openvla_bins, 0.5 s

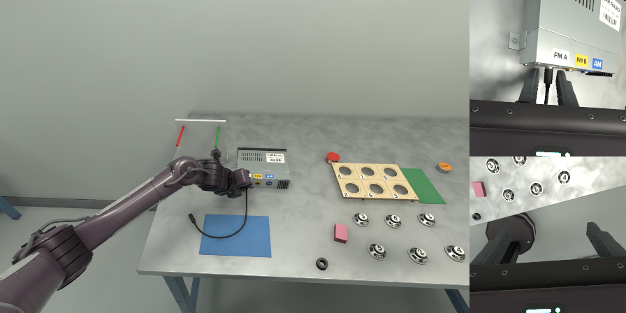R 538 62 419, 0 73 68, 98 15 -16, 110. L 37 100 794, 48 24 84, 85 -36 -39, 24. Camera 648, 0 -73 -68

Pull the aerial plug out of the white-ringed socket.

128 128 128 128 128 128 255 128 128 129 128 128 128 0
